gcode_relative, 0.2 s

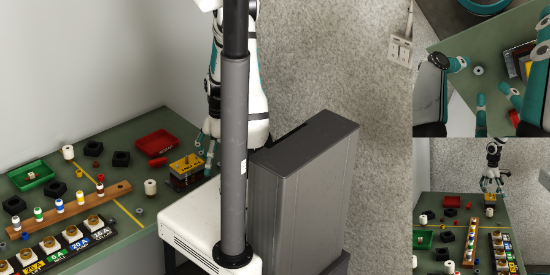R 392 -232 54, 0 0 -100, 99 15 0, 65, tips 0 -42 146, 110 -35 132, 23 32 147, -23 32 147, -111 -36 131. Base. Camera -748 928 1250, 59 -57 -57, -70 -71 -1

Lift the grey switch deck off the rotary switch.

G91 G1 X5.8 Y26.2 Z34.0 A-0.1 B-0.1 C-3.2 S79.8
M100 (thumb) 0.0 -3.0 0.2
M100 (middle) 2.7 3.3 0.3
M100 (ring) -1.7 2.4 0.3
M100 (little) -0.9 0.1 -0.6
